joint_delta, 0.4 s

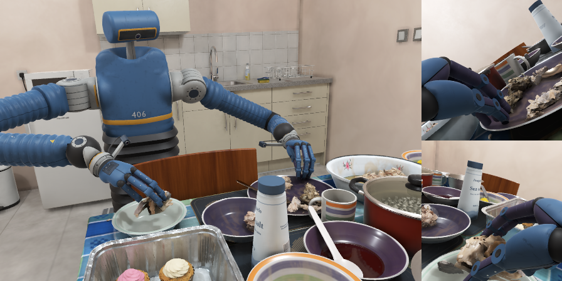R joints 92 48 -93 121 24 -34 101, 714 0 87, 18 64 -74, 91 19 37, 56, tips 15 1 143, 24 68 142, 6 76 142, -10 36 58. L joints -18 60 21 130 25 -24 47, 615 468 36, 65 -22 -72, -74 1 -67, 0, tips 15 -40 143, 24 -48 143, 6 -47 143, -11 -49 138. Torso joints 219. Camera 1405 -42 423, -93 25 -27, 28 96 -5

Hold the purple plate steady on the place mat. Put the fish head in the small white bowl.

R486499503495488503500485t500507501i499495498m500496499r500500500 L500500499499500500500500t499500500i499504499m500502499r500501500
